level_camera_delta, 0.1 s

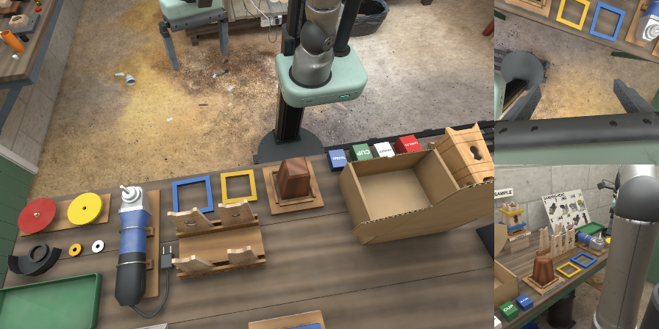R -126 383 494, -4 98 -17, -85 -12 -51, 110. Base. Camera 712, -5 87 48, 100 5 0

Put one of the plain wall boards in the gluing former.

B500500500
